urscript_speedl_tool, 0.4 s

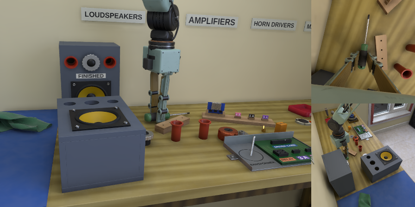R 26 340 924, 0 100 0, 52 0 -85, 32. Camera 369, 2 31 95, 100 -5 0

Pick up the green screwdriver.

speedl(in_tool([-0.048, 0.014, -0.125, 0.02, -0.09, 0.07]), a=5)
rq_move(212)
